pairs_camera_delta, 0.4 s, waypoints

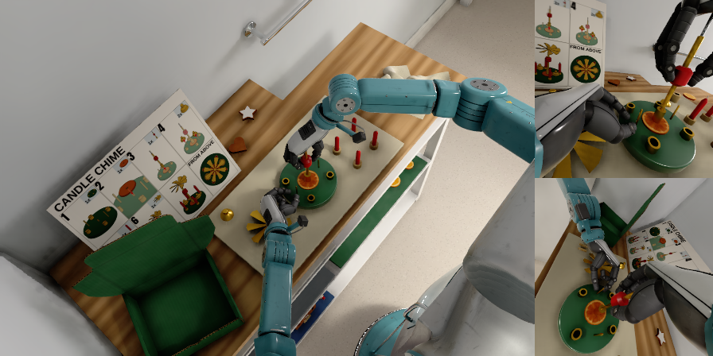R 95 -43 1183, 12 45 88, -94 34 -4, 21, tips 15 27 124, 24 63 126, 6 63 126. L 62 47 1256, 58 -32 75, 76 54 -35, 2, tips 19 -35 122, 18 -60 124, 6 -44 73. Base. Camera 2027, -12 -45 -88

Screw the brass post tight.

R: position x=-1 y=+0 z=+1 rotation rx=+5.7 ry=+21.1 rz=+41.2 grip=-17 thumb thumb_x=+4 thumb_y=+30 thumb_z=-11 index index_x=-2 index_y=-15 index_z=-5 middle middle_x=-1 middle_y=-16 middle_z=-7 | L: position x=+4 y=+13 z=+15 rotation rx=-2.3 ry=+0.1 rz=+0.1 grip=+11 thumb thumb_x=-5 thumb_y=+8 thumb_z=+2 index index_x=-3 index_y=-5 index_z=+2 middle middle_x=+0 middle_y=+0 middle_z=-1 | base forward=+0 left=+0 turn_left=+0.0
